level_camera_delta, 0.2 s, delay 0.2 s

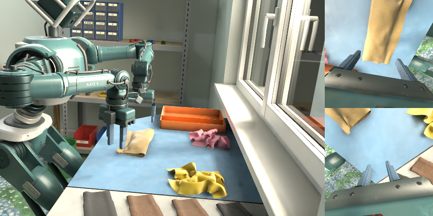R -124 398 948, 1 100 1, 84 0 -54, 39. L -72 412 1257, 1 100 0, -100 1 8, 100. Base. Camera 1242, 2 28 96, 100 -6 0

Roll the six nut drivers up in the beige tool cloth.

R502499492500503500500 L504499497500500501500 B500500500
